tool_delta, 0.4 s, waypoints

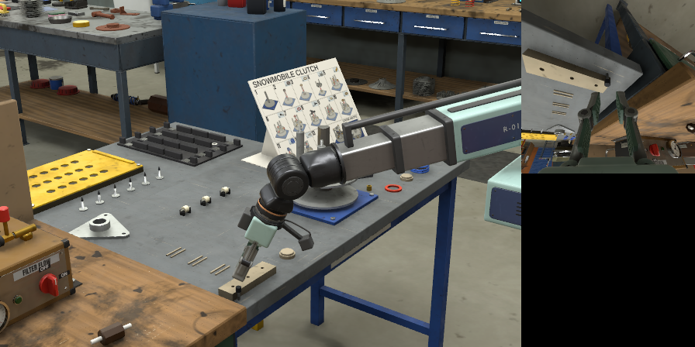R -53 720 1311, -41 91 7, -16 0 -99, 26. Base. Camera 795, -1 36 93, 100 2 0

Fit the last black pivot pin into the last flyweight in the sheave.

R515499533 B500500500
